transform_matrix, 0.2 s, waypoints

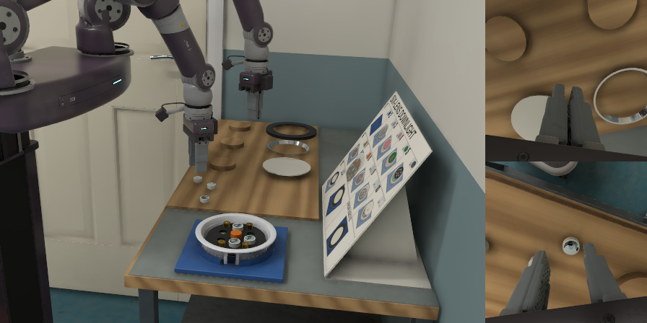R 280 228 60, 0 0 -100, -63 78 0, 39. L 362 455 136, 1 -2 -100, 33 95 -1, 7. Base. Camera 718 -951 553, -25 90 -36, 96 28 4
right matrix: -0.780 -0.626 0.004 0.280 -0.626 0.780 0.001 0.228 -0.003 -0.002 -1.000 0.060; gripper: 0.039
left matrix: -0.945 0.326 0.006 0.362 0.326 0.945 -0.016 0.455 -0.011 -0.013 -1.000 0.136; gripper: 0.007
base: 0.000 0.000 0.000

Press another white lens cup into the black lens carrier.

right matrix: -0.780 -0.626 0.002 0.279 -0.626 0.780 0.009 0.235 -0.007 0.006 -1.000 0.059
left matrix: -0.945 0.326 0.002 0.354 0.326 0.945 -0.005 0.488 -0.003 -0.004 -1.000 0.139; gripper: 0.008
